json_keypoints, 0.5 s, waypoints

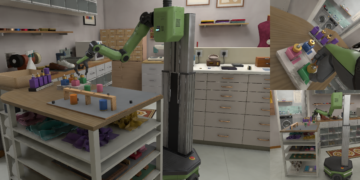R 541 -407 984, -6 -7 -100, 73 -69 0, 35, tips 15 22 124, 24 72 125, 6 72 125, -10 41 66. Base. Camera 1475 1055 1260, -69 -68 -24, -70 72 -2
{"arm": {"points": [548.2, -399.2, 1103.6, 521.3, -388.3, 984.0, 561.1, -426.1, 984.1], "thumb": [15.2, 21.7, 124.2], "index": [23.8, 71.6, 125.4], "middle": [6.2, 71.6, 125.0], "ring": [-10.4, 40.5, 66.2]}, "base": [0.0, 0.0, 0.000]}

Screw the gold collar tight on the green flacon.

{"arm": {"points": [552.9, -391.7, 1091.1, 519.8, -391.3, 972.5, 564.4, -423.4, 972.7], "thumb": [15.1, 21.6, 124.2], "index": [23.8, 71.5, 125.4], "middle": [6.2, 71.6, 124.8], "ring": [-10.4, 40.5, 66.3]}}
